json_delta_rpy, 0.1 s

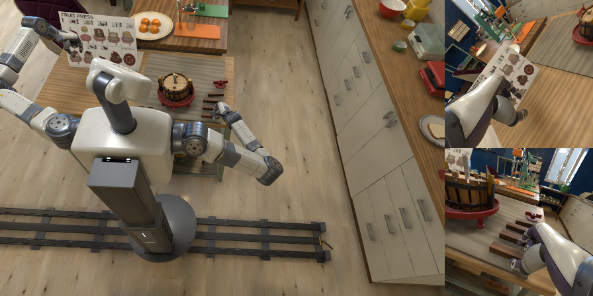R 467 -298 897, 23 42 -88, 97 -4 23, 19, tips 15 23 124, 15 71 125, 6 43 75, -10 40 66, -22 39 60. L 620 400 1122, 0 0 -100, -87 50 0, 16, tips 15 -25 124, 15 -69 126, 6 -44 74, -10 -40 66, -21 -39 59. Base. Camera -428 -269 2023, 51 -6 -86, 2 -100 8

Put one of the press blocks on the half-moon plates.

{"right": {"position": {"x": -0.8, "y": -0.2, "z": -4.6}, "grip": 0.15, "thumb": {"thumb_x": -0.1, "thumb_y": 6.3, "thumb_z": -0.1}, "index": {"index_x": 0.2, "index_y": -5.2, "index_z": 0.0}}, "left": {"grip": 0.16}}
